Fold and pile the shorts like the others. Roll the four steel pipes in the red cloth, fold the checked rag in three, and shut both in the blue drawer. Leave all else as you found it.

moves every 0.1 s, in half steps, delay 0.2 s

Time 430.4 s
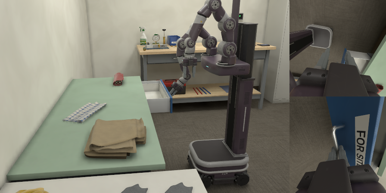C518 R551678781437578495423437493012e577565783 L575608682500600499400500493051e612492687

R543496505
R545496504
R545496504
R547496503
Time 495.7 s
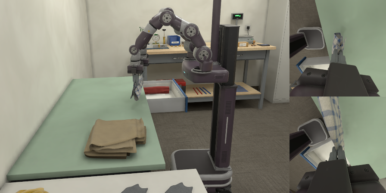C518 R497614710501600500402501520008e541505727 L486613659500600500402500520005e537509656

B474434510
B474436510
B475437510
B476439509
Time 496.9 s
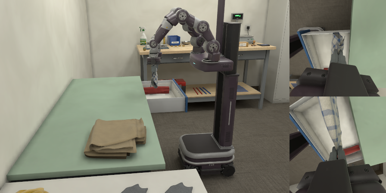C518 R523613774501600500401501513007e565505795 L516613723500600499401500513005e566509724

hold
hold
hold
hold
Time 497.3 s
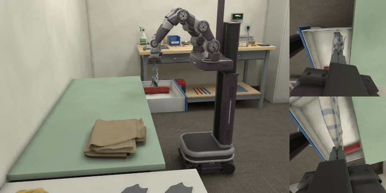C518 R524614778501600500401501512007e566505799 L517613727500600499401500513005e568509728

hold
hold
hold
hold
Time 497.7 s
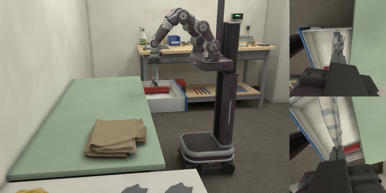C518 R524613778501600500401501512007e566505799 L517613727500600500401500513005e568509728

hold
hold
hold
R499500503 L501500502
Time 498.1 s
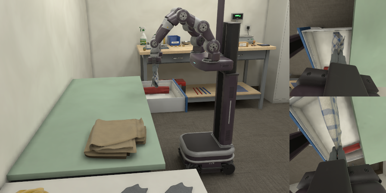C518 R524614778501600500401501512007e566505799 L517613726500600500401500513005e568509728

R497502504500498500500 L500502504500498500500
R494504505499496503500 L498504505501496502500
R489506508499496503500 L497506508501496502500
R486510512499496503500 L497510511499494503500
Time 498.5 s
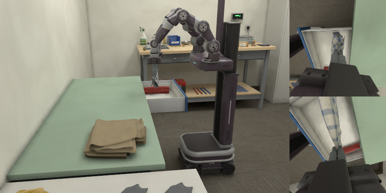C518 R523614778501600500401501512007e566506799 L517613727500600500401500512005e568509728

R482512514499494503500 L493512513499494503500
R479514516500494504500 L491514514500494504500
R476514515500494504500 L492514515502492504500
R476514515500492504500 L492514515502492504500
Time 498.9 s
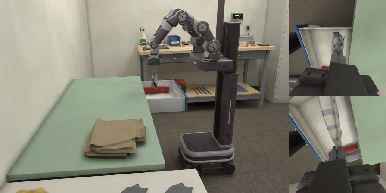C518 R520616780499600499400499508007e564507800 L516616729498600500400499508005e566511729

R475516517500492504500 L490516516500492504500
R475516517500492504500 L490516516500490504500
R475516517500492504500 L490516516500490504500
R476516515498492505500 L490516516500492504500
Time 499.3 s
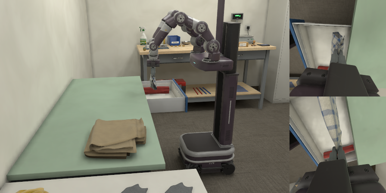C518 R515620784496600499400496503007e560511801 L513619732496600500400496503005e564513730

R479516516500492504500 L492516515502492504500
R479514516500492504500 L491512514502492504500
R480512513499494503500 L493512513500494504500
R483510511499494503500 L495510512499496503500
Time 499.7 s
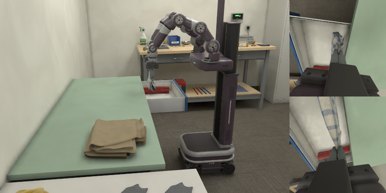C518 R509624787494600498400494496007e556514803 L511623736493600500400493496005e562516732

R487506509 L496508509501496502500
R492504506499498503500 L498504505501496502500
R497502504499498503500 L499502503
R499500503
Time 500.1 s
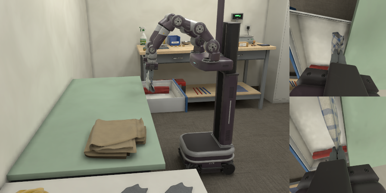C518 R505627790492600497401492492007e554517804 L509626738492600501401492492005e561518734

hold
hold
hold
hold
